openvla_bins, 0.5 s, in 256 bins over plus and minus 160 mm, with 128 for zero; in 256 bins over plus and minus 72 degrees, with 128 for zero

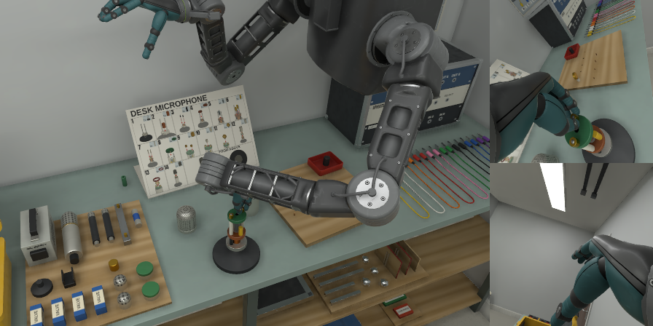R -258 -280 959, -58 80 -12, -57 -51 -64, 96, tips 15 -12 123, 21 106 124, 4 106 125, -13 107 122. L -9 121 1180, -2 78 62, -49 54 -69, 3, tips 14 -37 124, 23 -56 126, 6 -54 125, -10 -42 56. Base. Camera 1009, 2 -78 -62

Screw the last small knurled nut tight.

128 128 128 128 128 128 255 128 128 128 128 128 128 128 128 128 128 128 128 128 127 128 127 172 162 0 128 128 128 128 128 128 128 128 128 128 128 128 128 128 128
